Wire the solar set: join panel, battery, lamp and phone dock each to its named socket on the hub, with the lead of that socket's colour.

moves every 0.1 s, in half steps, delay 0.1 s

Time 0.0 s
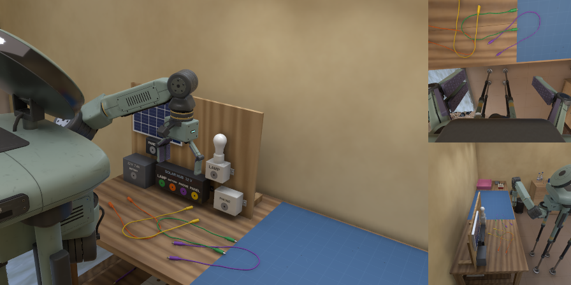C521 R483625513500600500578500437120e404605528

hold
B502503502
B508511508
B514521516
B519529521
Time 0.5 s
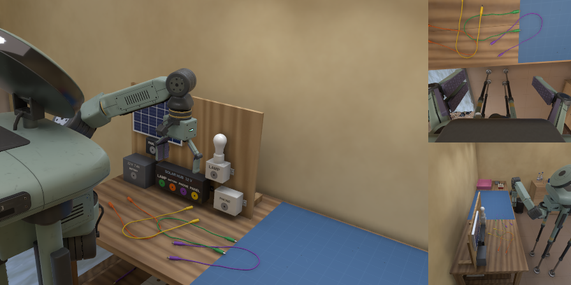C521 R479625520500600500579500439120e399604534

B520531523
B518527520
B513520515
B506509506
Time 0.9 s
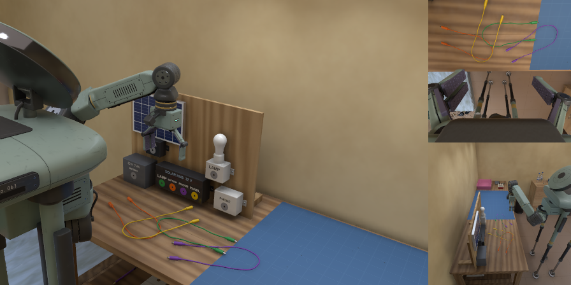C521 R468625538500600500582500443120e390605545

hold
hold
hold
hold
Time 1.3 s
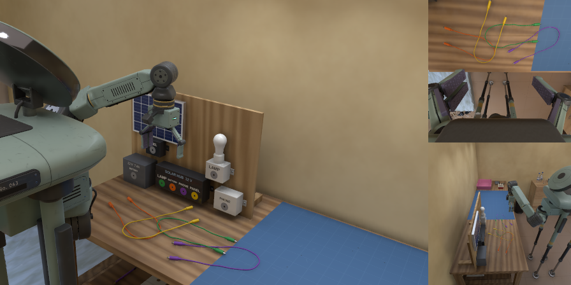C521 R468625539500600500583500443120e387605548

hold
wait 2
R502502499499500498500
R504504495496498497500
R510506493495496494500
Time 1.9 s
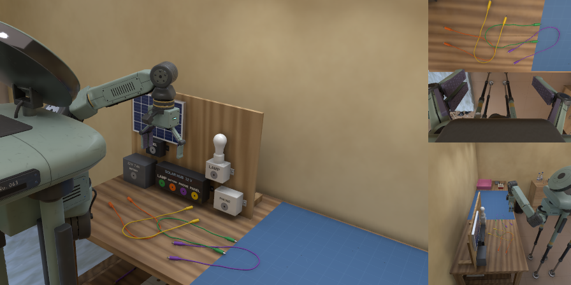C521 R468625539501600499583499444120e387605548

R512508489491494491500
R517508485489494488500e489508501
R519510481486492487500e488508499
R525510478483490484500e488514504
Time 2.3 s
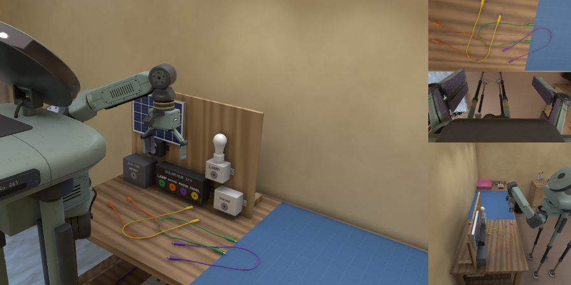C521 R471627536508599493584490448120e385607548

R527508475479488482500e488522506
R530506471476486481500e485524506
R534504466471484479500e482526505
R537498463467480476500e480530506
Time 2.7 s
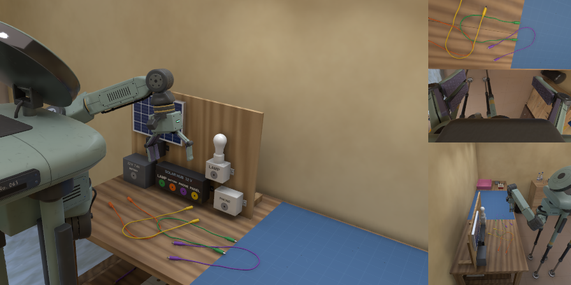C521 R477628530522595479586471459120e382612550

R537490463465478475500e479532507
R539484462460478476500e478534505
R541476461453476475500e475538504
R539466462449474475500e475542504
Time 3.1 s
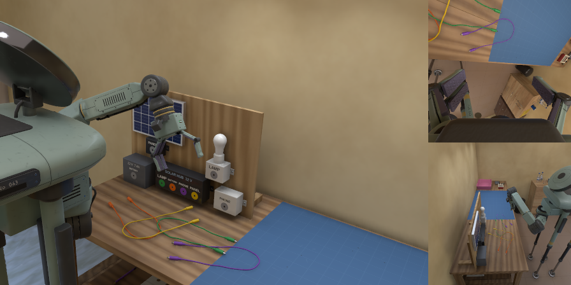C521 R484627523540583462585450480120e379616550

R537454467445472477500e472544503
R535444473440470475500e471548501
R531434482433468476500e470552500
R525426492430468478500e470554498
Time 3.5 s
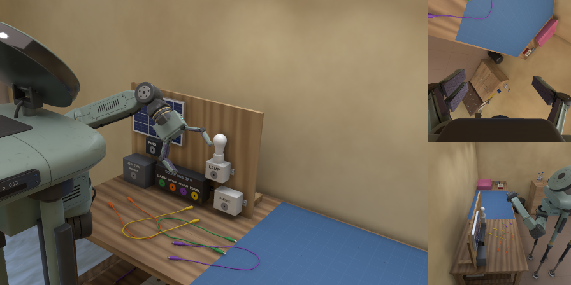C521 R492618516562556445575437520120e374625551

R519420506426470480500e471556497
R515416519420472481500e473558496
R509414534412472483500
R504418547406472488500
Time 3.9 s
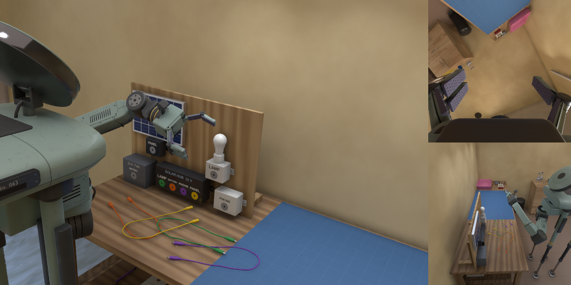C521 R497601516581514442556451567120e368635550

R503426557398474494500e477542490
R503440562396482500500e483536493
R501454567394488501500e487526493
R499466568394492499500e489518492
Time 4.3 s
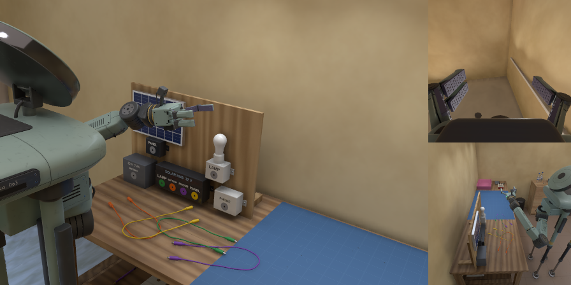C521 R498585527590475463540509591120e363643548

R497478569393494497500
R492490572396496495500
R488498576398498490500e494516497
R482510579398500485500e487508493
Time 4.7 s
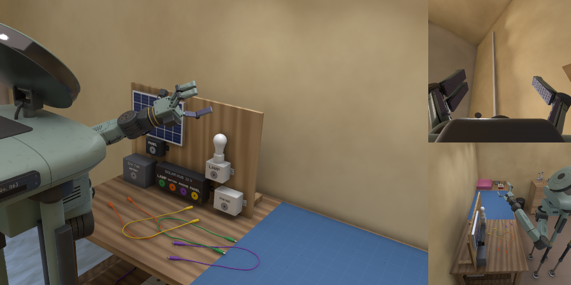C521 R497580542590457495537571559120e361647547

R480520578396500482500e489502492
R481532575399500478500e494502497
R487546570399498476500e501496502
R494562566399498476500
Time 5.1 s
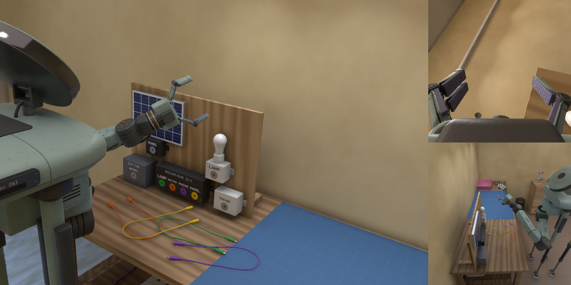C521 R493584559584455529548588496120e359649545

R503574557404498475500
R506588551406496475500e518484513
R507594544408492475500e497424499
R501596536413486475500e505426502
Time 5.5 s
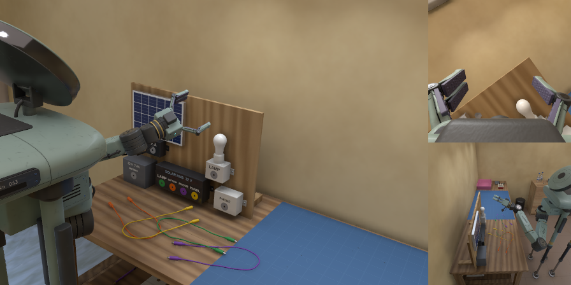C521 R493600571577472557562553443120e363651548

R495602530417480475500e522458511
R489608526423474477500e525470514
R477620521427466481500e528472515
R461648525429454494500e531466516
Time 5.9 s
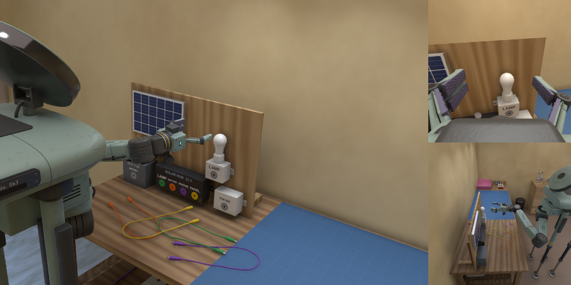C521 R492621578565500576576501435120e366641550

R436668538434446516500e533462512
R414656551440444531500e524466508
R407620555443448529500e511476503
R415578549447454516500e506486499
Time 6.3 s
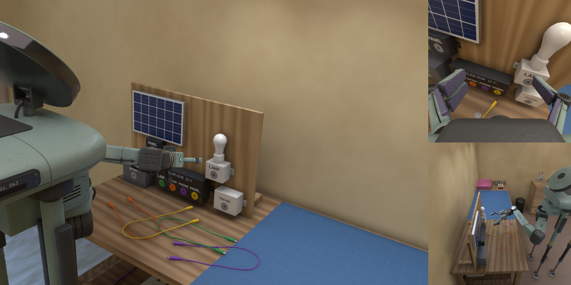C521 R479654586532542585595483473120e371635552

R426550536451458505500e501490497
R431536527453458500500e495490496
R439526516455460496500e495490496
R446520505457464495500e498492496
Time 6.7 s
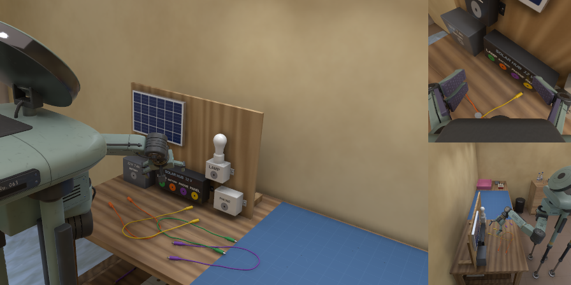C521 R461668595501575566598486514120e370632551

R454514499460468496500e496494497
R462510493463472494500e496498497
R466504491467474492500e496500497
R472500490469476493500e496496497
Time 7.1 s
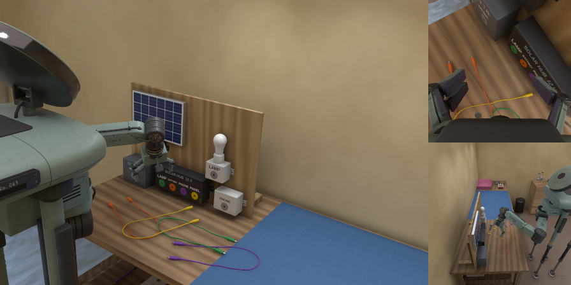C521 R452671594492590544592489537120e369632550

R476498488472480494500e499496498
R482496487475484495500e496496497
R485494488477484494500e496496497
R488492490481486494500e499496498
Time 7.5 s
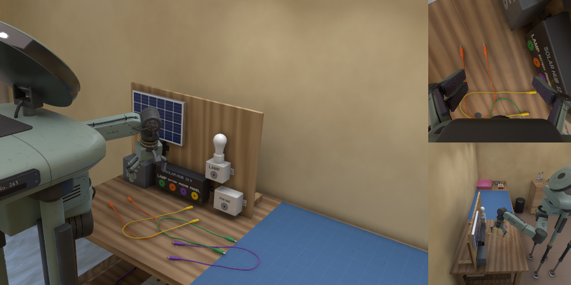C521 R447670592492597523585495553120e368631550

R491494491485490497500e499498498
R492494493487492498500e499496498
R495494494489494497500
hold
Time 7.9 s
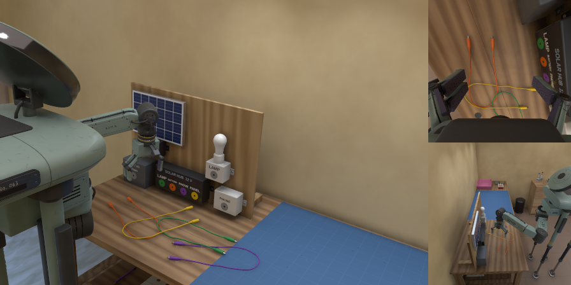C521 R445669590494599509579499561120e368630549

R499500498497498499500
hold
hold
R487518509500500500460e487484489
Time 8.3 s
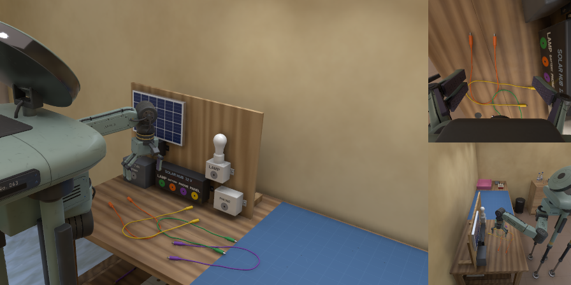C521 R444669589495600507578500562120e368631549

R473538518500500500460e478490484
R460558527500500500460e472512485
R454570533500500500460e471532488
R458568531500500500460
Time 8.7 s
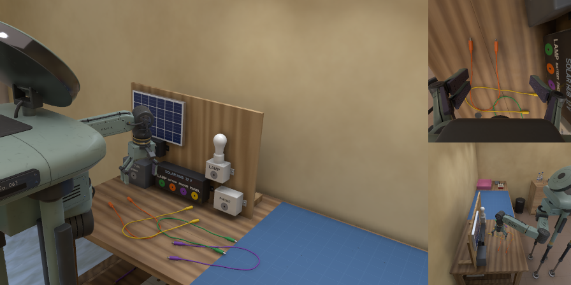C521 R439676593494600507579500562108e364630547

R465560525500500500460
R479548516500500500460
R490538507502500499460
R497520504502500499460
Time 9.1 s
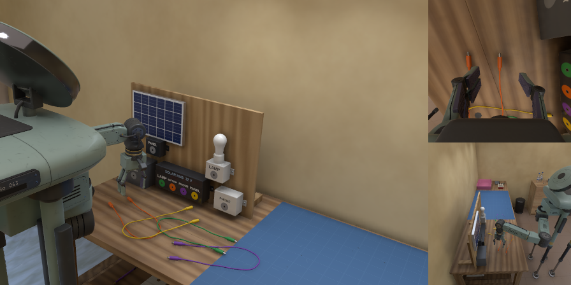C521 R432690598495600506579500562068e360639545

R498508501500500500465
hold
hold
hold
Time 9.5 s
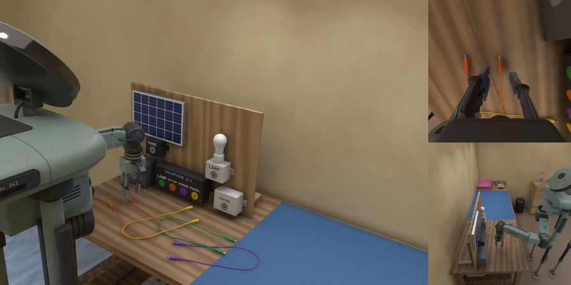C521 R432692599495600507579500562036e359640545

hold
R501512502
R499528503501500502500
R499536503e501510502
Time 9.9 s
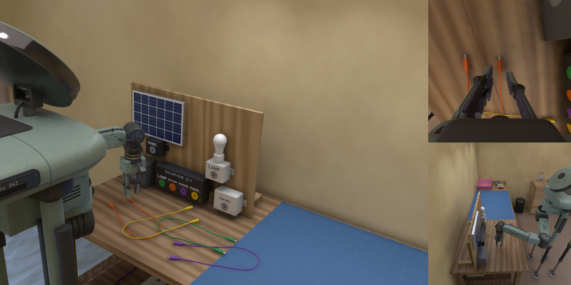C521 R432693599495600507579500562028e359640545

R501536502e497510499
R500524500
R500514500
hold
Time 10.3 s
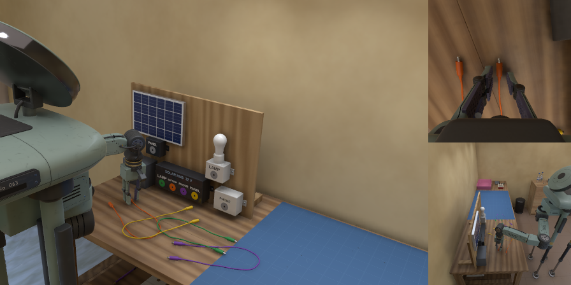C521 R432700599494600507579500562028e359642545

R499502498
R500500500500500500472
R500500500
hold
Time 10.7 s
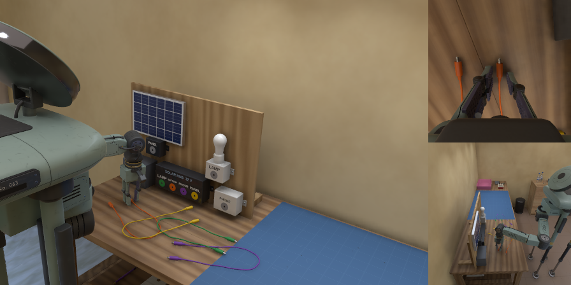C521 R431700599494600507579500562028e359643545

hold
hold
hold
hold
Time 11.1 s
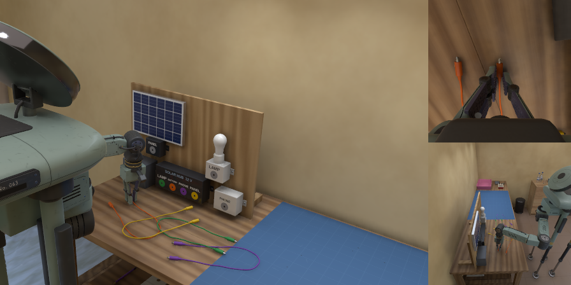C521 R431700599494600507579500562012e359643545

hold
hold
hold
R502474499500504500500
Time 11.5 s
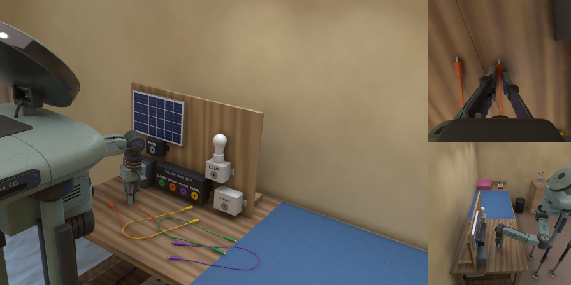C521 R431700599494600507579500562011e359643545

R506448499500514500500
R521436496500540500500
R537438494500566500500e518468509
R554454492500580500500
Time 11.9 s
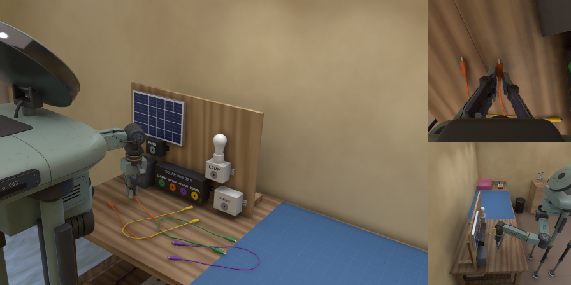C521 R433691599495600508586500551011e360640546

R561472491500584500500
R565492491502588499500e528506519
R564506494502586499500e531510520
R566520497502578499500e537518524
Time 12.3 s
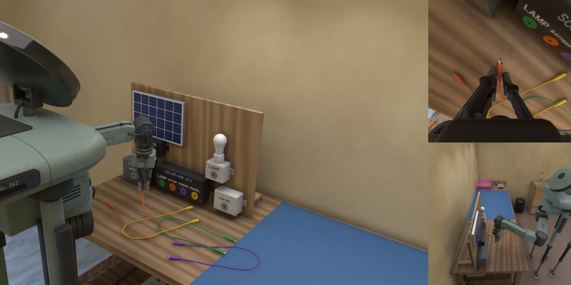C521 R446685597501600510600500491011e366637549

R566528506500568500500e542522525
R550524519500544500500e538516521
R533516528502522499500
R515508524
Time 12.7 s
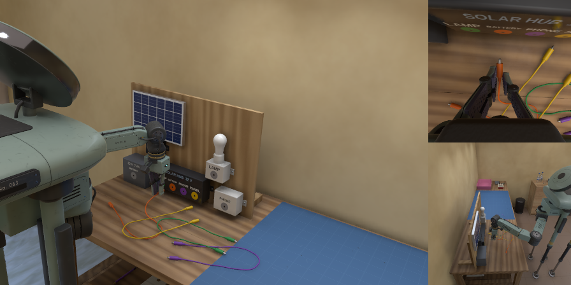C521 R459689598505600508584500446011e375641554

R506504511
R502500504500500500500
hold
hold
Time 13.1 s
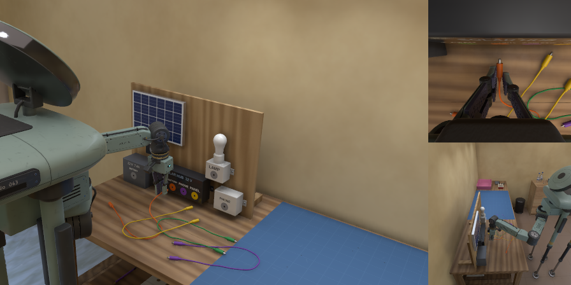C521 R461691602506599509582500443011e377642556

hold
R507500510
R514500518502498499500
R515500519
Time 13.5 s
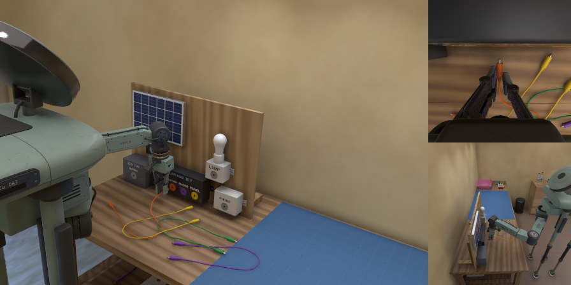C521 R462690603506599509583500444011e378642556

R513500516
R510500515
R509500513
R509500513
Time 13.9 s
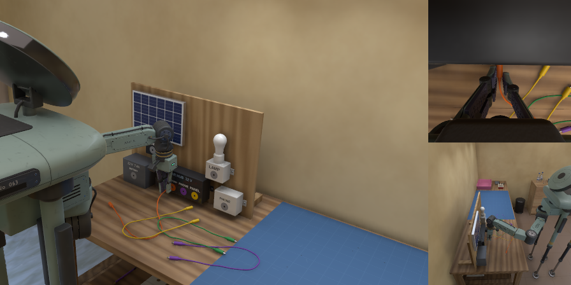C521 R464691606506599509583500444011e382642558

R512500514
R513500516
R515500519
hold
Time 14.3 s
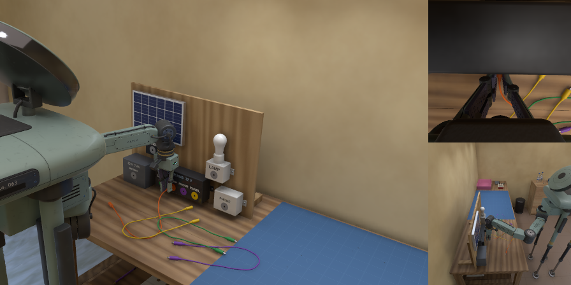C521 R466690608505600508583501444011e386642559

hold
R508500512504500495500
hold
R507500510
R505500504e495496498
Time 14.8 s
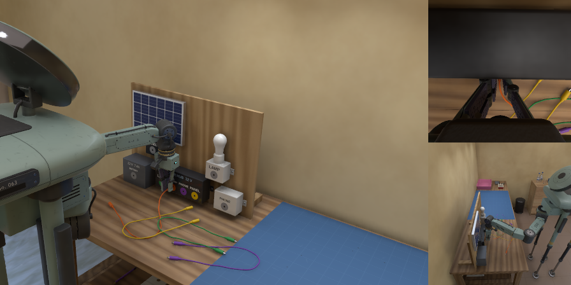C521 R466691609505600508583500444011e386642559

R502500499e486494494
R501500497
hold
hold
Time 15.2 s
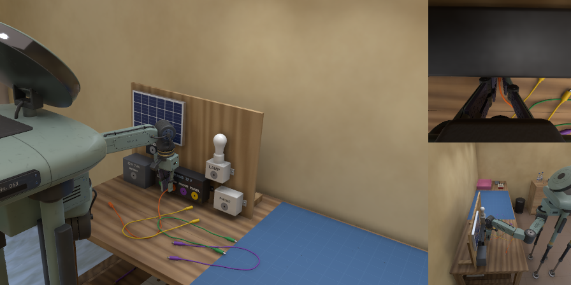C521 R466691609506599510583500444011e384641558

R502498499500500500517
hold
hold
hold
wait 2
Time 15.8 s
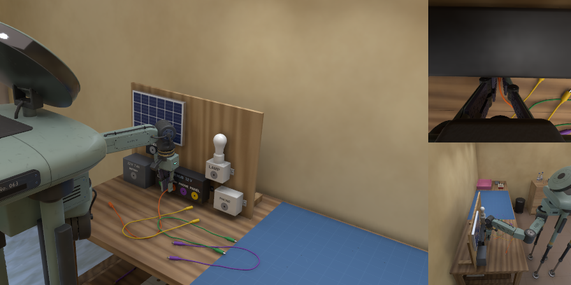C521 R466691609506599509583501445012e384641558

hold
hold
hold
hold
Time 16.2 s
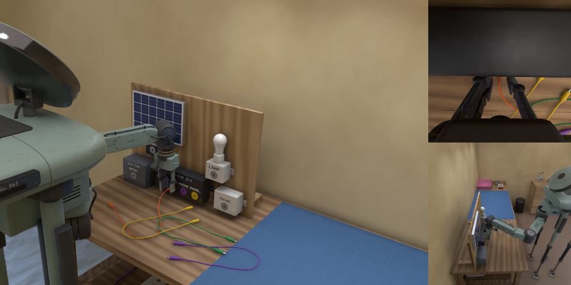C521 R466690608506599510583500444028e384641558

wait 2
R487480489
R469460475500496500500
R440458466500480500500
R416472460498460501500e425482464
